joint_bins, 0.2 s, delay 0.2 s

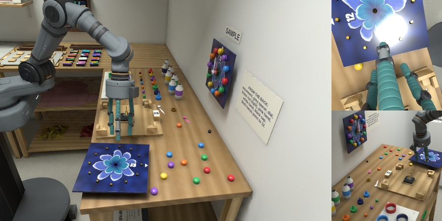R joints -23 49 27 97 -38 61 38, 529 -196 66, -4 -30 -95, -93 -34 15, 60. Torso joints 643. Camera 551 -884 591, 18 83 -52, 98 -17 6

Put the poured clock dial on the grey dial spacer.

128 131 133 131 128 119 133 120 128
